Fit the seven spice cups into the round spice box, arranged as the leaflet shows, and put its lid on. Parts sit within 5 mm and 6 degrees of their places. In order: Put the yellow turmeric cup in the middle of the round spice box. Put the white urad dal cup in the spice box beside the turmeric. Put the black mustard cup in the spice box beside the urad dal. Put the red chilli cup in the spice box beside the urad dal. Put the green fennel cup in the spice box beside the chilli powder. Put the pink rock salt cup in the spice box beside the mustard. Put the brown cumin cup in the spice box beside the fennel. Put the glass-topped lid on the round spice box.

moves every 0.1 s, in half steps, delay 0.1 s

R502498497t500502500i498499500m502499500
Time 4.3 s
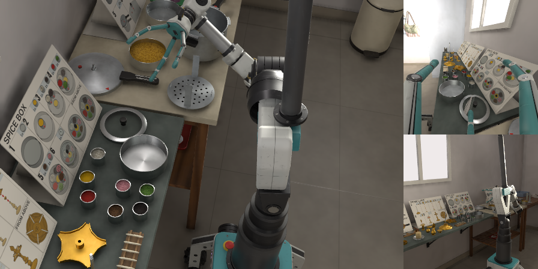C549 R484807590451520415424539552175t500404700i583548700m417548700e581847618

Rt500505500i495497501m505497501
Rt500523506i479488506m521488506
Rt500524506i479488506m521488506
Rt500524505i479488505m521488505
Rt500524502i487492501m513492501
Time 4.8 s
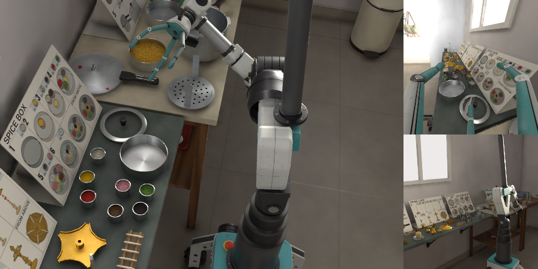C549 R484807590451520415424539552139t500424705i566538705m434538705e581847618

Rt500524501i490495500m510495500
Rt500524500i493496499m507496499
Rt500524499i493496499m507496499
Rt500524497i493496498m507496498
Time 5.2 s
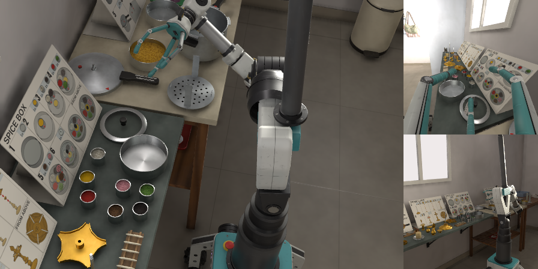C549 R484807590452520415424539552096t500455707i551530706m449530706e581847618

Rt500523496i493496498m507496498
Rt500523495i493496498m507496498
Rt500522494i493496498m507496498
Rt500522492i493496497m507496497
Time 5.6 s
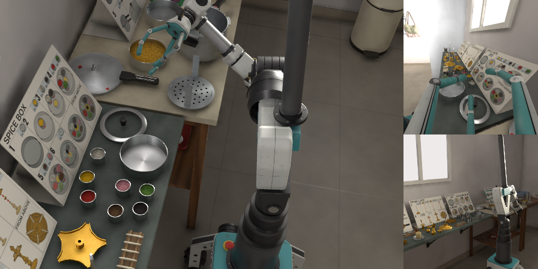C549 R484807590452520415424539552061t500486702i542524703m458524703e581847618

Rt500521491i494496497m506496497
Rt500521490i496497498m504497498
Rt500520489i498499499m502499499
R502494497t500519488
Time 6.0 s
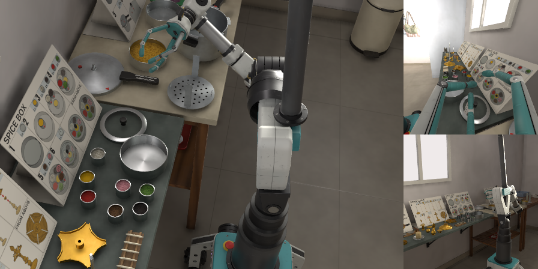C549 R484807590452520415424539552048t500515691i534519700m466519700e581847618

R503494495t500518487
Rt500517486
Rt500516485
Rt500511487
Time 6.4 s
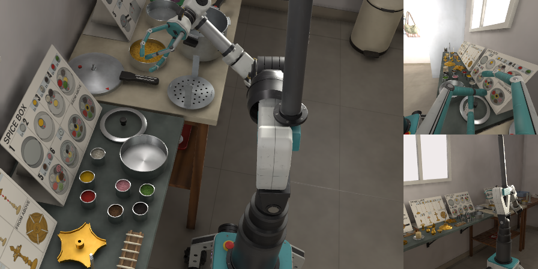C549 R484807590452520415424539552064t500539674i533519699m467519699e581847618

Rt500507489
Rt500504491
R499494494501500498500
R481486481507496488500t500502496
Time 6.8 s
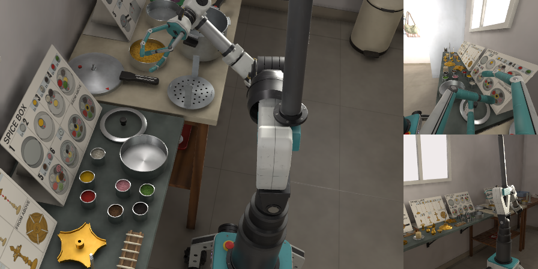C549 R484807590451520415424539552072t500552658i533519699m467519699e581847618

R462476467514494478500
R442470449519492467500
R434470440520494461500
R434476432519498458500
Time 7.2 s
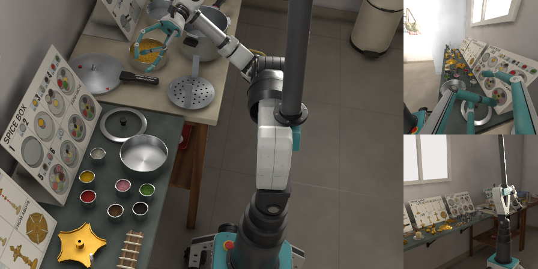C549 R479805585457529415427544552073t500553655i533519699m467519699e576839625

R436484429518504457500
R440494427518508457500
R443502426518512457500
R444510424517516458500
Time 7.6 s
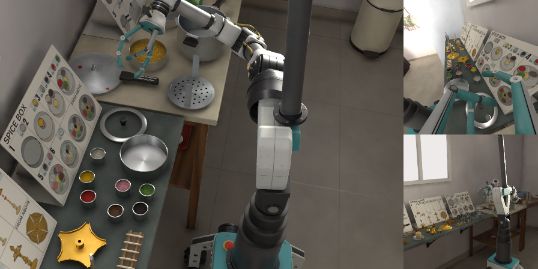C549 R468803574467548419439555557073t500553655i533519699m467519699e565819638

R447518419515518457500
R447524415514520459500
R449530409516520460500
R450534407517522461500
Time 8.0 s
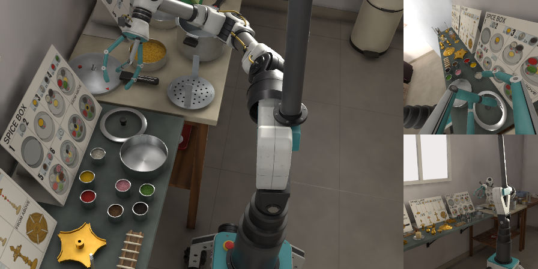C549 R459807562475563426460562567073t500553655i533519699m467519699e549808639

R453538402519524462500
R455542399520526465500
R455544396520528468500
R458546393522530469500
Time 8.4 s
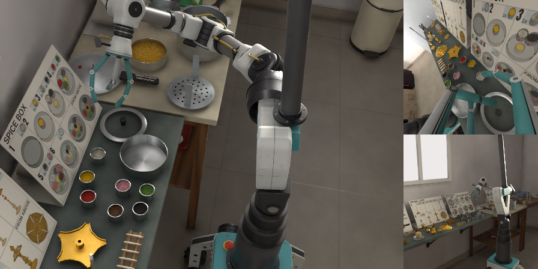C549 R451815547482575436484562577073t500553655i533519699m467519699e529808631

R461546393523532472500
R465546391523532474500
R468548390524534477500
R471554385525534483500
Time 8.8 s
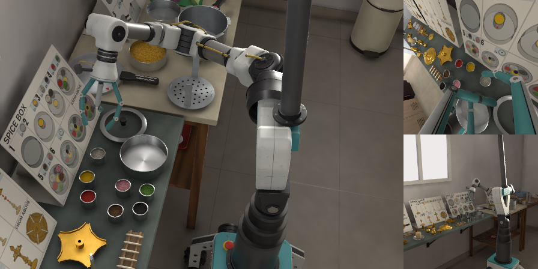C549 R444824531486585449509552585073t500553655i533519699m467519699e511807619

R475562382526536485500
R480580393525534487500
R487592416524532489500e455522417
R493592448517524492500
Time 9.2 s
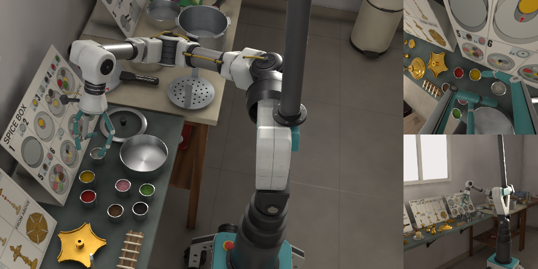C549 R439835513487593464531538587073t500553655i533519699m467519699e496806602

R499576476512516496500
R500546493
hold
hold
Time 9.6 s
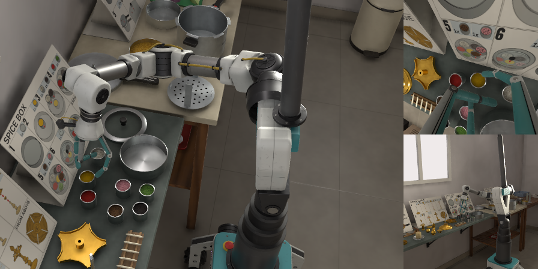C549 R438849507488596474542529586073t500553655i533519699m467519699e494810595

hold
R503500499
R499512497
R498526496
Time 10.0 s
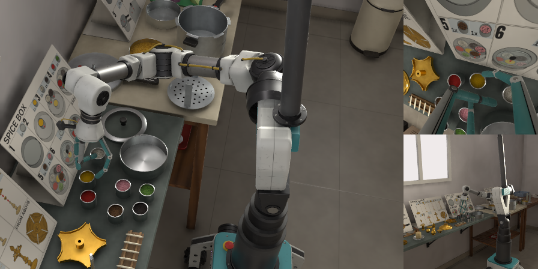C549 R438850507487596474542529586073t500553655i533519699m467519699e494811595

R499534494
R499530494
R500518496499500502500
R501508498
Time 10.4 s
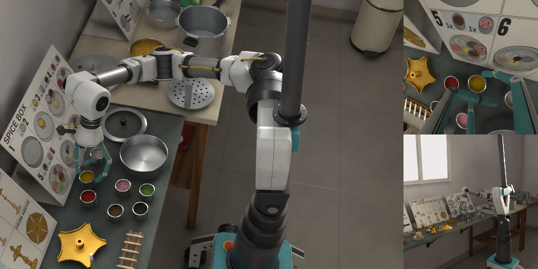C549 R437855507487596474542529586073t500553655i533519699m467519699e495813595

hold
hold
hold
Ri492495500m508495500
hold
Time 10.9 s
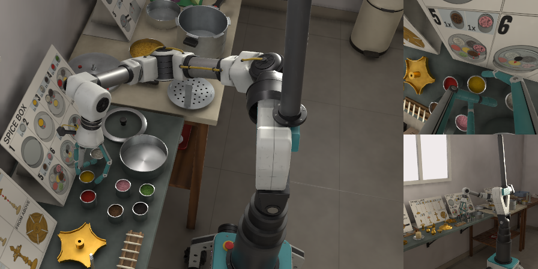C549 R437856507487596474542529586073t500553655i533519699m467519699e495814595

hold
Ri493497500m506497500
Ri490497499m510497499
Ri487496498m513497498
Ri485497497m515498497
Ri485499497m516499497
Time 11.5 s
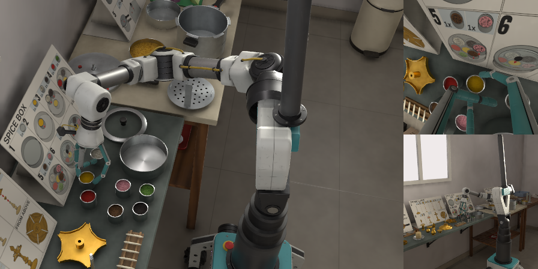C549 R437856507487596474542529586064t500553655i528514700m472514700e495814595

Ri484500497m516501497
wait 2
R502474497
R504450498500498500500
R509420501500488500500
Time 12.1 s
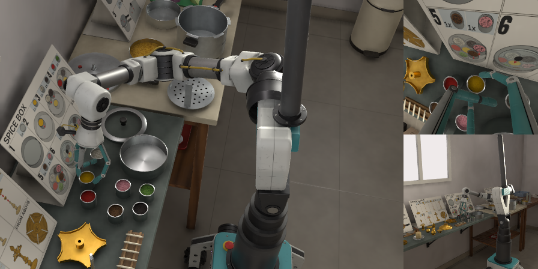C549 R437856507487596474542529586065t500553655i528515701m472516700e495813595

R519412507500474500500
R546430524500464500500
R577458543500460500500
R600482558501458498500
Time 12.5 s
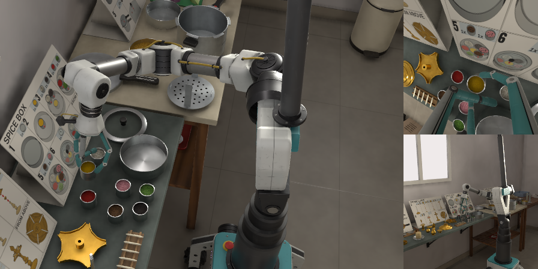C549 R440843508490595472532530590065t500553655i528516701m472517700e493807596

R610492565500458500500
R612498563501458498500
R613500564501458498500
R612500563501458498500
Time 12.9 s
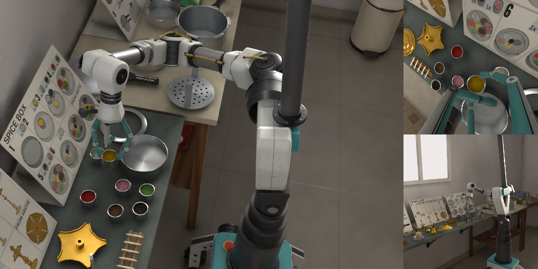C549 R458841518496595471509530595065t500553655i528516701m472517700e502808609

R608502561501458498500
R595506552501462498500
R575508542501466498500
R548506525501476498500
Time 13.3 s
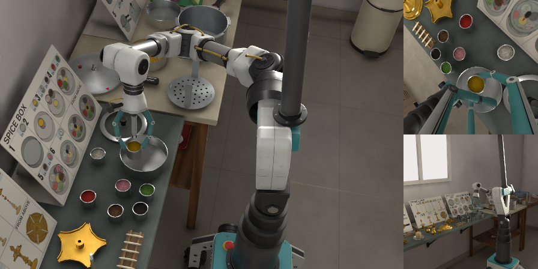C549 R476842529503596471486529595065t500553655i528516701m472517700e513808620

hold
hold
hold
hold
